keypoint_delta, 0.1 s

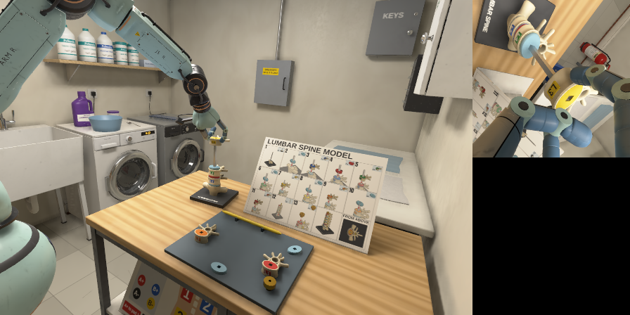R -74 225 914, 21 85 48, 38 -52 77, 45, tips 0 28 102, 28 14 147, -28 16 147. Base. Camera 1314, 2 30 95, 100 -6 0

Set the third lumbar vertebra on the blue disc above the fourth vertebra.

R500500500506492511494508488t500500499i484499495m516499495 B500500500
